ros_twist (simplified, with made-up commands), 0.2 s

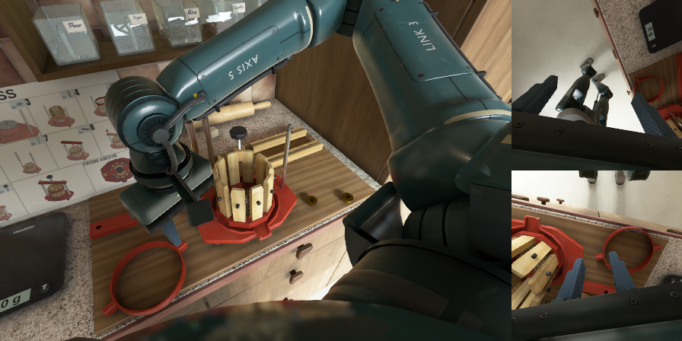R 329 -89 1074, 1 1 -100, -26 97 1, 36. L 282 281 1244, 0 0 -100, 65 -76 0, 110. Base. Head -38 45. Camera 94 -50 1410, 56 -44 -70, -61 -79 0

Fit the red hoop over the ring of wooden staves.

right_twist: {linear: {x: -0.006, y: 0.124, z: -0.070}, angular: {x: 0.03, y: -0.13, z: 1.26}}
right_gripper: {position: 0.036}
left_twist: {linear: {x: 0.000, y: 0.000, z: 0.000}, angular: {x: 0.00, y: 0.00, z: 0.00}}
left_gripper: {position: 0.110}
cmd_vel: {linear: {x: 0.000, y: 0.000}, angular: {z: 0.00}}
head: {pan: 0.00, tilt: 0.00}
